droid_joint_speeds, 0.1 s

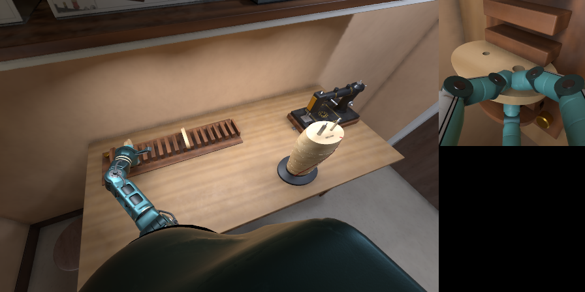R joints -12 26 68 -67 -43 -89, 703 27 102, 64 -9 -76, -56 61 -55, 8, tips 0 -5 150, 6 3 147, -22 13 153. Torso joints 715. Base. Head -36 54. Camera 91 -43 801, 48 -35 -81, -59 -81 0

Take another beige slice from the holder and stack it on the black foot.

[-0.22, -0.47, 0.97, -0.09, -0.27, -0.14, 0.82, 0.000, 0.000, 0.000, 0.000, 0.000, 0.000, 0.000, 0.000, 0.000, 0.000, 0.000, 0.000, 0.00, 0.00, 0.00]
